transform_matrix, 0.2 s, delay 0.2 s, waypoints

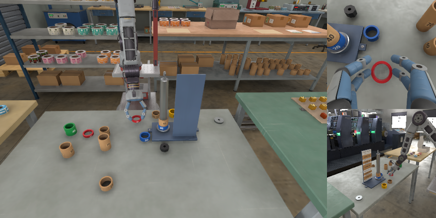R 841 74 770, 54 8 -84, 14 -99 0, 44, tips 18 -30 146, 18 29 146, -18 33 147, -18 -33 147. Base. Camera 1618 167 1368, -82 6 -57, 5 100 2
matrix: 0.833 0.138 0.535 0.841 0.114 -0.990 0.077 0.074 0.541 -0.003 -0.841 0.770; gripper: 0.044; thumb: 0.018 -0.030 0.146; index: 0.018 0.029 0.146; middle: -0.018 0.033 0.147; ring: -0.018 -0.033 0.147
base: 0.000 0.000 0.000

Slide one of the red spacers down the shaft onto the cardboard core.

matrix: 0.832 0.134 0.539 0.838 0.110 -0.991 0.077 0.098 0.544 -0.004 -0.839 0.861; gripper: 0.046; thumb: 0.018 -0.031 0.147; index: 0.018 0.031 0.146; middle: -0.018 0.030 0.147; ring: -0.018 -0.029 0.147
base: 0.000 0.001 0.000
